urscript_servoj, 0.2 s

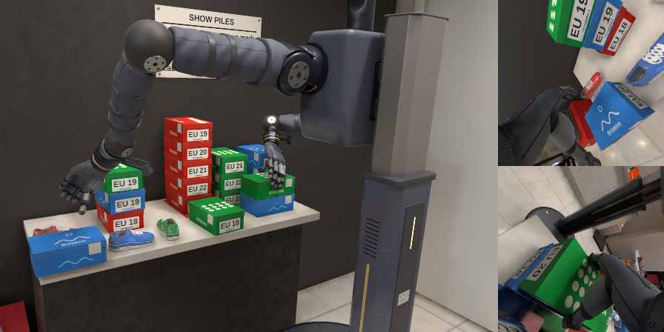R joints 55 25 -73 82 97 -88 -135, 442 -43 115, 12 40 -91, -99 7 -10, 96, tips 15 -14 121, 21 113 120, 4 109 124, -12 109 121, -28 105 102. L joints 15 98 -59 102 18 -31 49, 386 637 146, -6 57 -82, -99 6 11, 96, tips 15 25 115, 21 -119 116, 4 -119 117, -13 -120 114, -28 -114 95. Torso joints 655. Base. Camera -664 855 508, 78 -57 -23, -58 -81 4
servoj([0.9548, 0.4433, -1.2792, 1.4263, 1.6963, -1.5281, -2.3529]) # right
rq_move(0) # right
set_thumb([0.015, -0.014, 0.121]) # right
set_index([0.021, 0.113, 0.120]) # right
set_middle([0.004, 0.109, 0.124]) # right
set_ring([-0.012, 0.109, 0.121]) # right
set_little([-0.028, 0.105, 0.102]) # right
servoj([0.2689, 1.7051, -1.0371, 1.7833, 0.3151, -0.5464, 0.8603]) # left
rq_move(0) # left
set_thumb([0.015, 0.025, 0.115]) # left
set_index([0.021, -0.119, 0.116]) # left
set_middle([0.004, -0.119, 0.117]) # left
set_ring([-0.013, -0.120, 0.114]) # left
set_little([-0.028, -0.114, 0.095]) # left
set_torso([0.655])
set_base([0.000, 0.000, 0.0000])

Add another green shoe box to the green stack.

servoj([0.9746, 0.4775, -1.2816, 1.4868, 1.7300, -1.4992, -2.2795]) # right
rq_move(3) # right
set_thumb([0.015, -0.002, 0.123]) # right
set_index([0.021, 0.105, 0.123]) # right
set_middle([0.004, 0.100, 0.126]) # right
set_ring([-0.012, 0.104, 0.122]) # right
servoj([0.2692, 1.7081, -1.0375, 1.7861, 0.3149, -0.5465, 0.8619]) # left
set_ring([-0.012, -0.119, 0.114]) # left
set_little([-0.029, -0.116, 0.093]) # left
